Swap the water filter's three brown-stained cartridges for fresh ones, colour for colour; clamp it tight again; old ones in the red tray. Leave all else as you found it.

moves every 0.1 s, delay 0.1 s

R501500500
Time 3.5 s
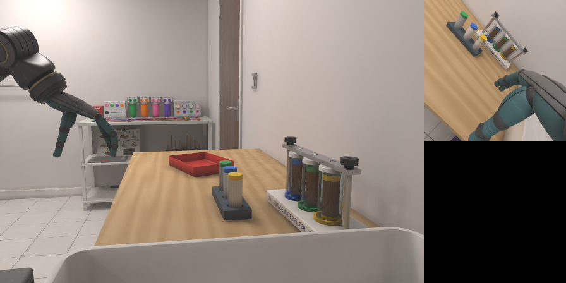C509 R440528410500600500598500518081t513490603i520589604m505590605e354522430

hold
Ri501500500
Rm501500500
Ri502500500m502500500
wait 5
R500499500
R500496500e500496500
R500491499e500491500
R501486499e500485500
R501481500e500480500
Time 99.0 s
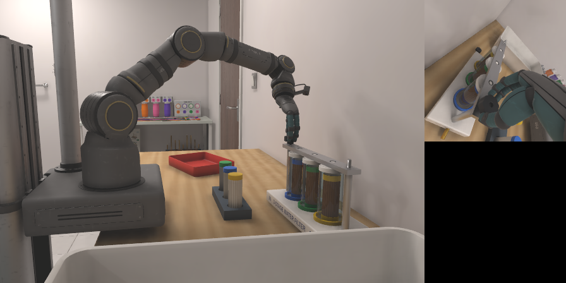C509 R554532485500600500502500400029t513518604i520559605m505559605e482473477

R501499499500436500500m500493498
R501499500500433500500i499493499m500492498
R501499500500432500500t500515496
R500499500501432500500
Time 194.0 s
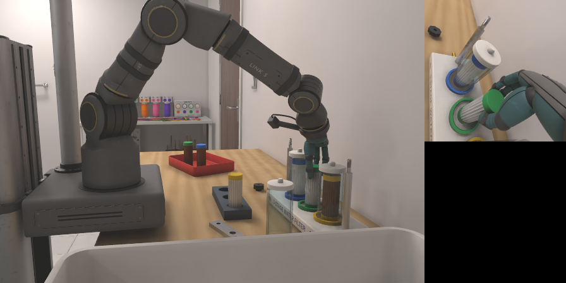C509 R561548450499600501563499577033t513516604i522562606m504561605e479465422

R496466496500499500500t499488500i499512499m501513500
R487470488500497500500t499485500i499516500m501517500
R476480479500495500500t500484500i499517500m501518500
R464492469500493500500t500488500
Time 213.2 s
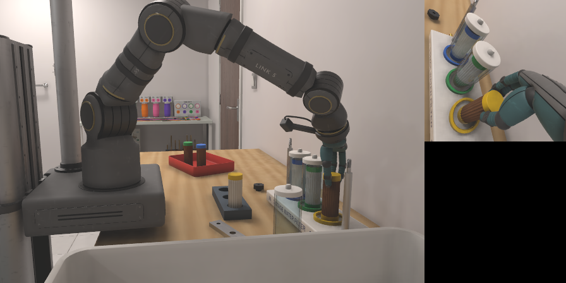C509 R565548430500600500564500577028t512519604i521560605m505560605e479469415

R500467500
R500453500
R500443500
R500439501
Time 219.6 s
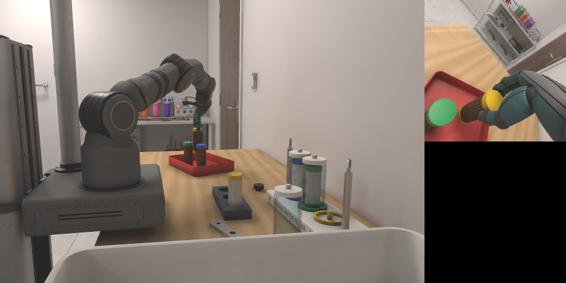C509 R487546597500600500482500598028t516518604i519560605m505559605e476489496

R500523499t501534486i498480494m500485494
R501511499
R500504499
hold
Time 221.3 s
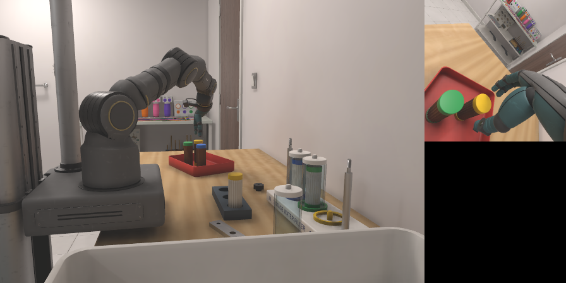C509 R488544592500600500481500598060t514503605i519576606m505575605e478483491

R514498435500497500500
R514500433e514474445
R514500433499497501500e511478445
R514500433e507482446
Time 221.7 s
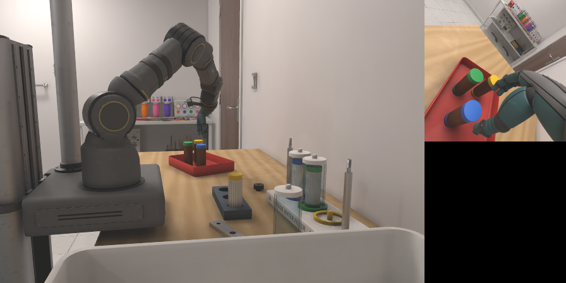C509 R492542570501600501478499598061t513502605i520576606m505576605e484471472

R515499434499497501500
R515499434500497500500
R515499434
R514499434500498500500
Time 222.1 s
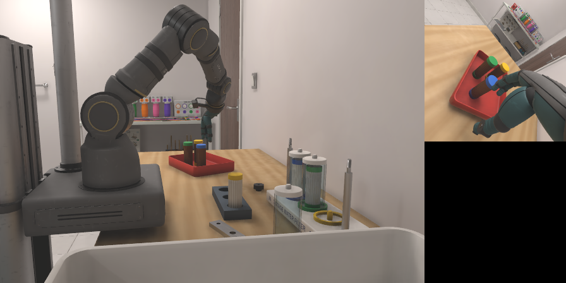C509 R497542547500600500476500597061t513502605i520576606m505576605e485465453

R514499434499498501500
R514500433499497501500
R515499434
R515499434500497500500
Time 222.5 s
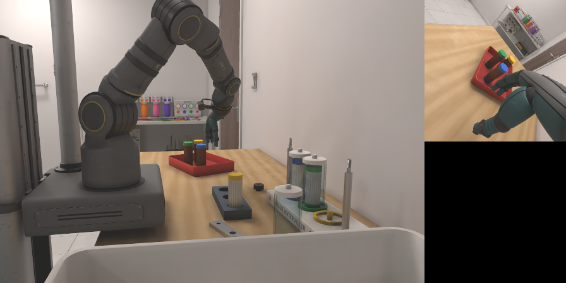C509 R502542524500600500473500596061t513502605i520576606m505576605e481462435

R515499434500497500500
R515499434500497500500
R515499434
R515499434500498501500
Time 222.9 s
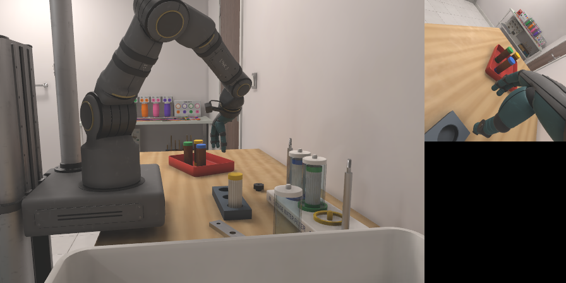C509 R506542501501600500470500596061t513502605i520576606m505576605e475463420

R516499434500497501500
R516499435
R515499438499497500500
R513499444
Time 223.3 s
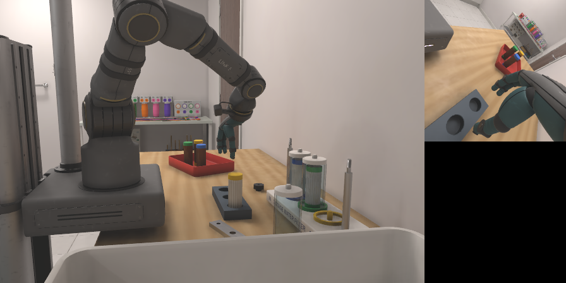C509 R511542479500600501468499595061t513502605i520576606m505576605e467466408

R510499457
R508499470500499500500
R505500484
hold
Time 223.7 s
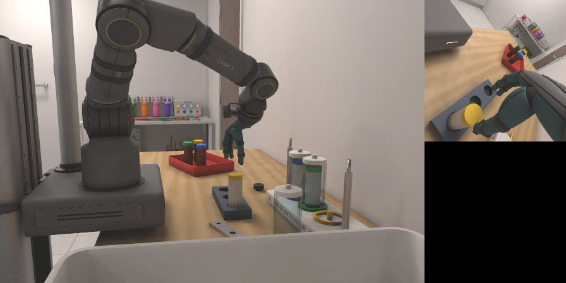C509 R514542462500600500466500594061t513502605i520576606m505576605e462469402

hold
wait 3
R500500501
hold
R500500501
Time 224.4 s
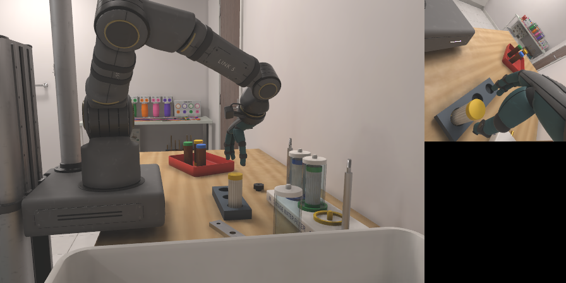C509 R515542461500600500466500594061t513502605i520576606m505576605e462469402

hold
hold
R500506500t500503500i500497500m500495500
R500513500
R500525501t500504500i500497500m500495500
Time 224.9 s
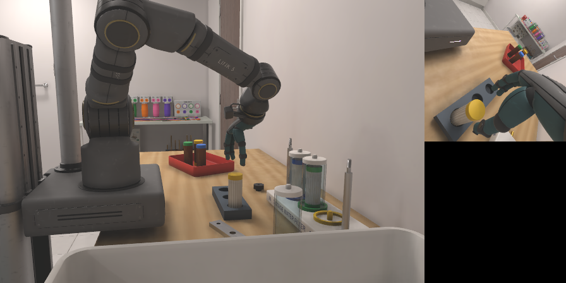C509 R515543461500600500466500594060t513503605i520575606m505575605e463469402

R500533501t500503500i500496500
R500532501t500503500
R500524500i500500499m500498500
R500513500t500514499i499495500m500492499
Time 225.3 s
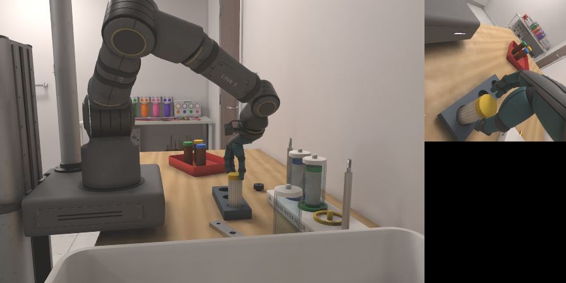C509 R515553461500600500465500594051t513507605i520571606m505570605e466473401

Rt500501500i500499500m500499500
R500501500t500499500m500502500
hold
hold
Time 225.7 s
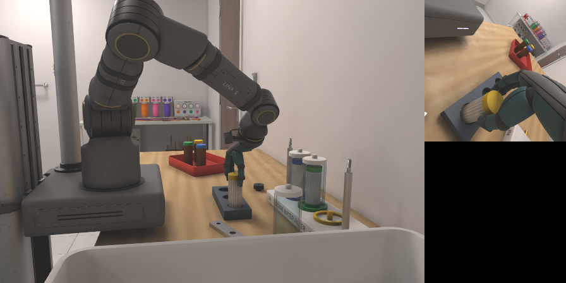C509 R515556461500600500466500594044t513511605i520569605m505568605e468474400

Rt500502500i500497500m500497500
Rt500508500i500491500m500491500
Rt500512500i500488500m500488500
Rt500511500i500488500m500488500
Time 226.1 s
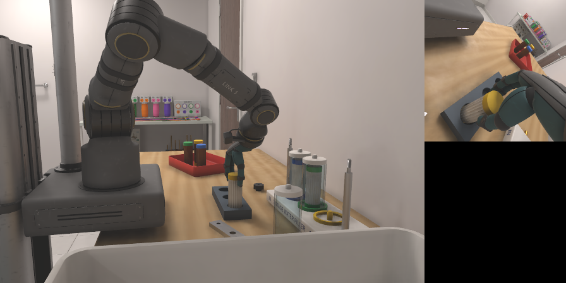C509 R515556461500600500466500594037t513514605i520564606m505563605e468474400

Rt500506500i500496500m500495500
Rt501510497i499496498m500497498
Rt502522493i499492497m500493496
Rt502528490i498487496m500489495
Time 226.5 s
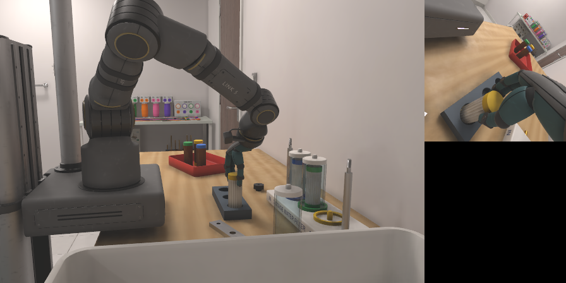C509 R515556461500600500466500594030t513517605i520560605m505559606e468474400

Rt502526491
Rt502526491i498485496m499486495
R500498500
R501493500
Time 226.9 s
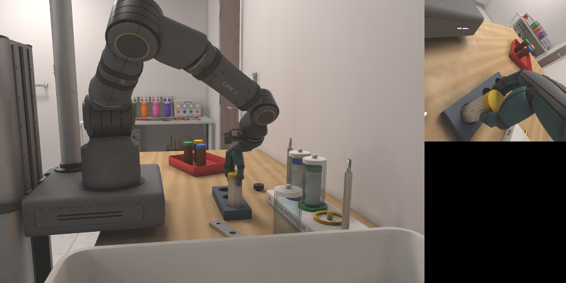C509 R515556461500600500466500594028t513519604i520560605m505560605e468474400

R501486500
R502473498500501500500
R503463496500503500500
R509464487500507500500
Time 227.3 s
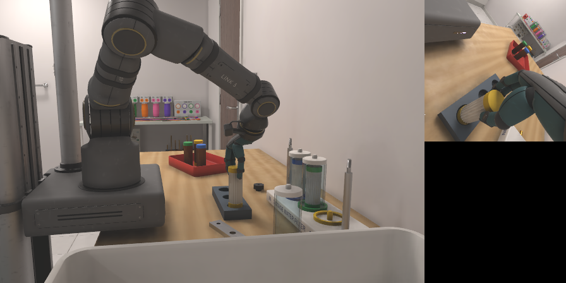C509 R515550461500600500466500594028t513519604i520560605m505559605e466472401

R515473479500512500500
R522484470500517501500
R526490465500520501500
R529494463500522500500
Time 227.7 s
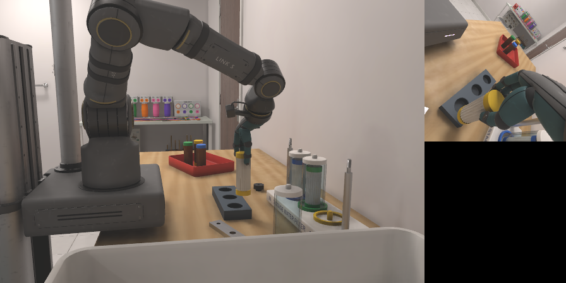C509 R520541453500600500481500598028t513519604i520560605m505559605e460469401

R530495464500523500500
R532495467500523500500
R535495471500523500500
R538495476500522500500
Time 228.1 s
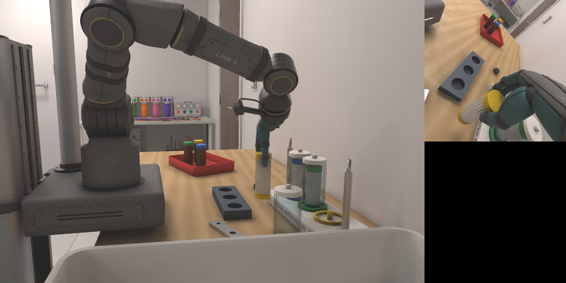C509 R531539441500600500508500600028t513519604i520560605m505559605e458469400

R540495480500522500500
R542495485500523500500
R544495488499523499500
R546495491499523499500
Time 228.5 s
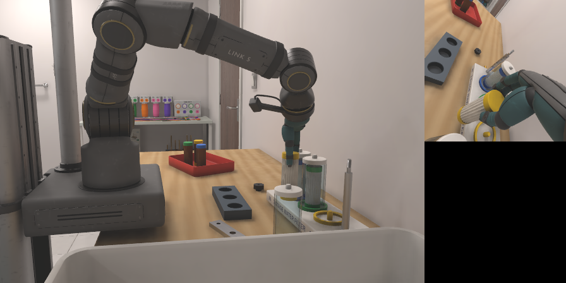C509 R545537434499600501535499594028t513519604i520560605m505559605e463470401

R546495492499522499500
R542497494500520500500
R535500496500516500500
R524505498500511499500
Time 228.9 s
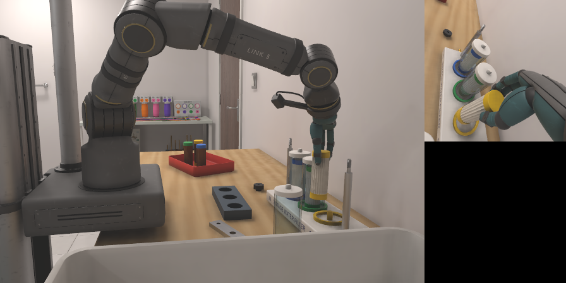C509 R560536431499600500558500582028t513519604i520560605m505559605e471471405

R513510499500506499500
R505509499
R502505500
hold
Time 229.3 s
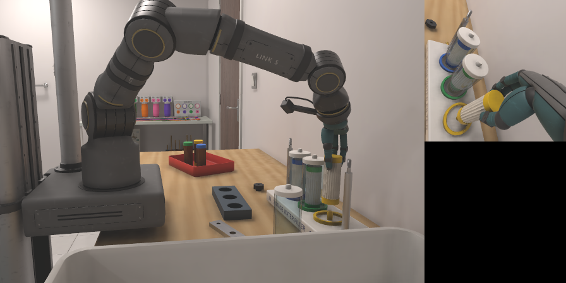C509 R565539430500600501564499577028t513519604i520560605m505559605e475473406

hold
hold
R500505500t503535486i497480494m500482493
R501512500t504537484i497478493m500481492
R501519500t504537483
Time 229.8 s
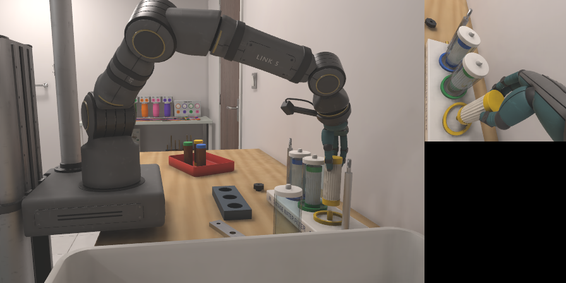C509 R565540430500600501564499577028t513519604i520560605m505559605e475474406

R501522500t504538483
R501522500
R500521500
R500523500
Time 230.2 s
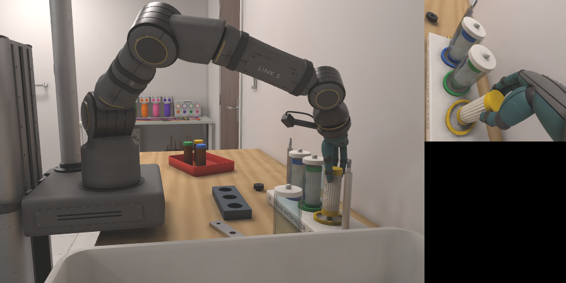C509 R565546431501600501564499577028t512519604i520559605m505559605e476476404

R500523500
R500518500
hold
hold
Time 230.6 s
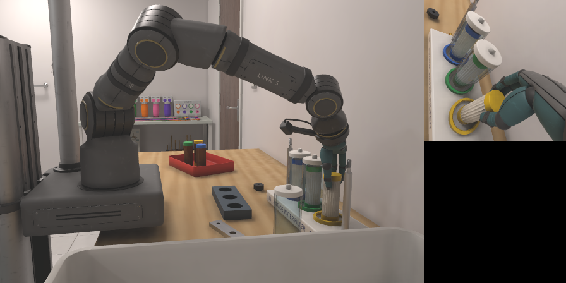C509 R565549431501600501564499577028t512518604i520559605m505559605e477477404

hold
R501507499t502521494i499490498m500491497
R501502499500499501500t500501500i500500501m500500501
R501501499t500499500i500501500m500501500
R501500499t500499500i499502500m500502500
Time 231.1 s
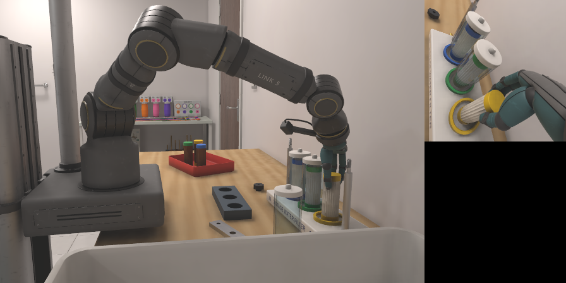C509 R565549431500600501563499577031t512516604i521560606m505559605e477478404

R501494500t500499500m500502500
R500487500t500498500i500502500m500503500
R499475499t500492499i500509499m500508500
R496467498t500487500i500514500m500513501
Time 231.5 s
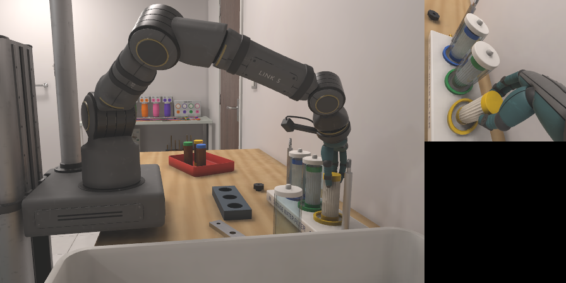C509 R565547431500600501563499578036t512514604i520563605m505562605e477477404

R487469493t500485500i500517500m500517501
R476478488t500485500i500517500m500518500
R462490481i500509500
R453497477i500504500m500506500e457484491
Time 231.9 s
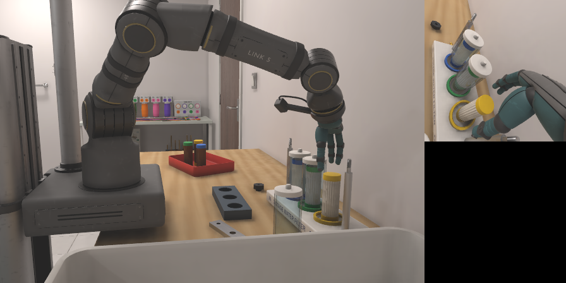C509 R560537428501600500563499577075t512496604i521584606m505583606e471471405

R450502477500501501500m500501500e455486492
R454503479
R465503484
R477502489
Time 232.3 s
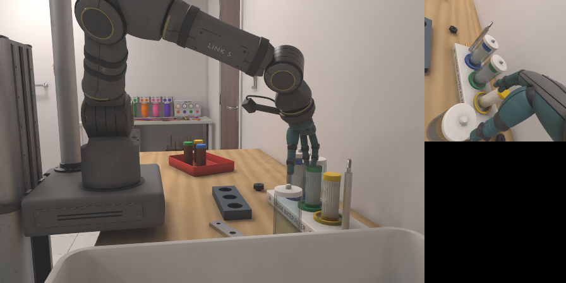C509 R543538420500600500564499577080t512493604i521586605m505586605e456466402

R488501494
hold
hold
hold
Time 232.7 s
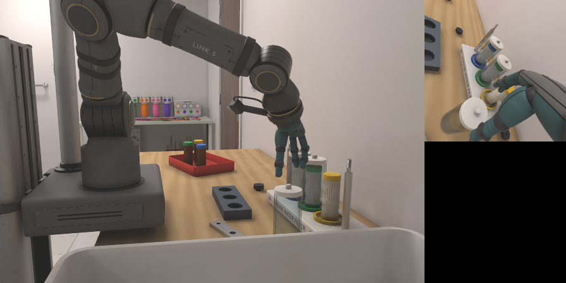C509 R538538418500600500564500577080t512493604i521586605m505585605e451465402

R501506500t500504500i499499500m500498500
R500513500t500506500i499497500m500496500
R500525500i500497500m500495500
R500533500i500497500m500496500
R500532500t500502500i500499500m500500499
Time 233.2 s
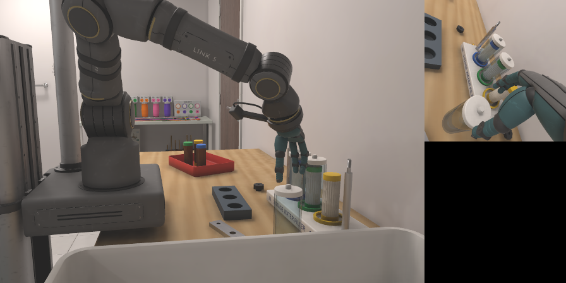C509 R538542418500600500564500577071t513499604i520582606m505582605e452466401

R500524500t500506501i500498500m500498500
R500513500t500500501m500499500
R500506500t500499500
hold
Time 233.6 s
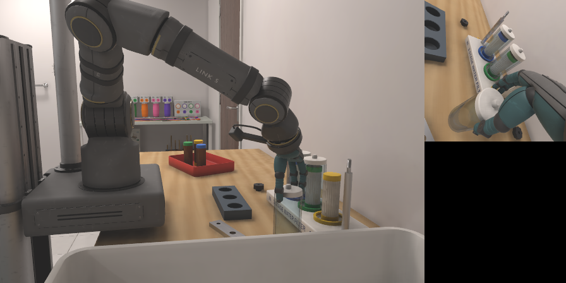C509 R538551418500600501564500577065t512502605i520580606m505580605e454470398

hold
Rt500499500i500499500
Rt500502500m500497500
Rt500508500i500494500m500491500
Rt500511500i500490500m500488500
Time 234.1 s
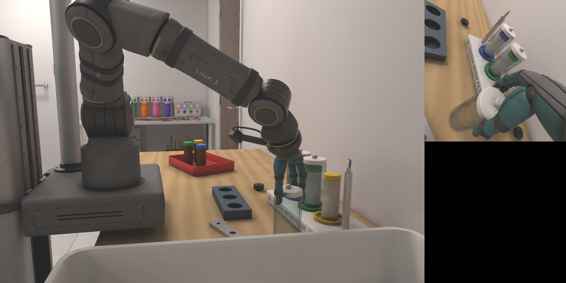C509 R538552418500600500564500577065t512501605i520579606m505578605e454470398

Rt500511500i500490500m500488500
Rt500498500i500490500m500499500
Rt500503500i500502500m500499500
Rt501513499i500500499m500495499
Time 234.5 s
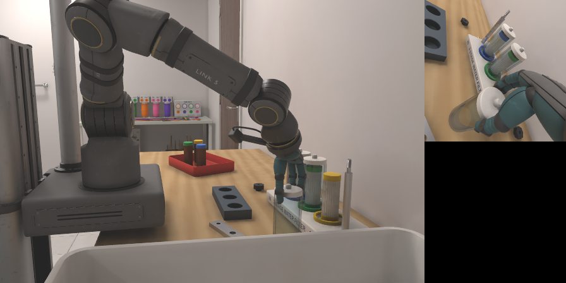C509 R538552418500600500564500577053t512504605i520569606m505570606e454470398

Rt502522497i499496499m500491498
Rt501522497i499492499m500490497
Rt501522497i499489499m500486497
R501498500
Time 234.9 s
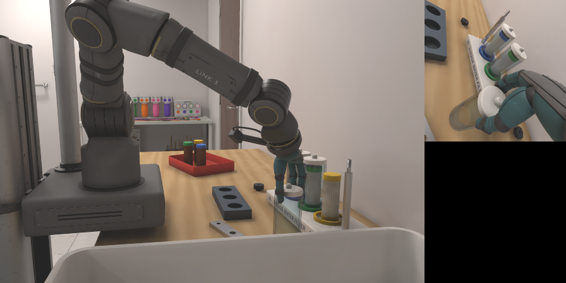C509 R538552418500600500564500577050t513509604i520571605m505571605e454470398

R501492500
R501483500
R500467500
R501452500
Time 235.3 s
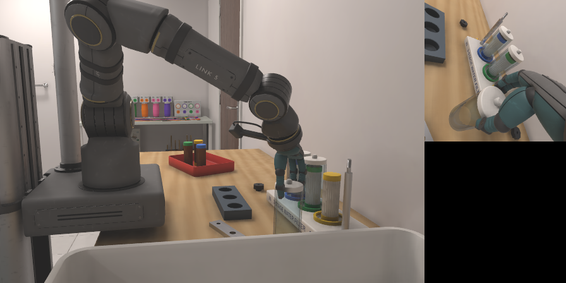C509 R538548418500600500564500577049t513508605i520570605m505570605e454469399

R503440502500501500500
R507435504500502500500
R518437509500507500500
R531444516500512500500
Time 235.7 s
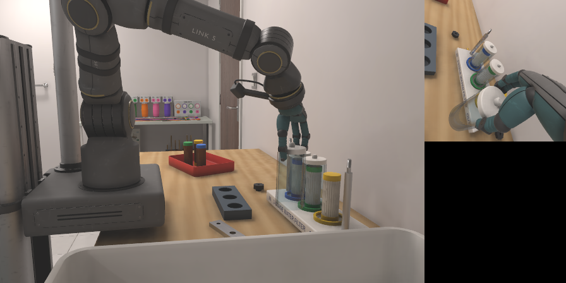C509 R540528418500600500565500576049t513508605i520570605m505570605e450462405

R545457523500517500500
R553469527500519500500
R552480526500519500500
R545489522500516500500
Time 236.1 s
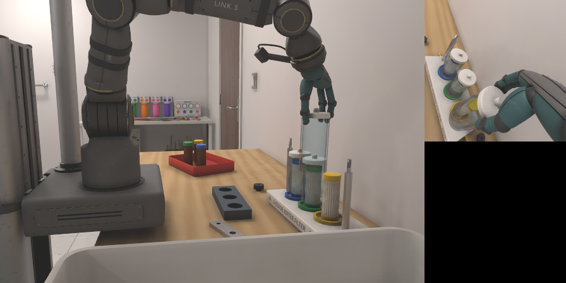C509 R555513426500600500579500562049t513508605i520570605m505570605e457458413

R531500515500512499500
R517508508t500522497
R507509503
hold
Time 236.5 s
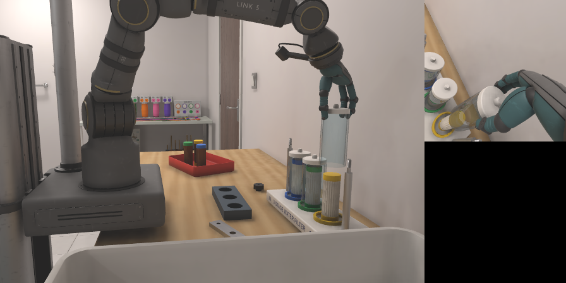C509 R565513431500600500586500551049t513508605i520570605m505570605e466459417

hold
hold
hold
R500506499
R500515499
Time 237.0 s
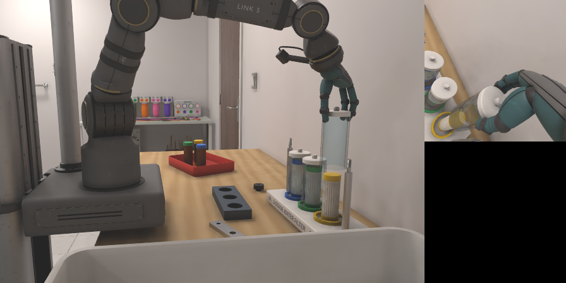C509 R565514431500600500586500551049t513508605i520570605m505570605e466460417

R500529498
R500542499
R500551499
R500553500
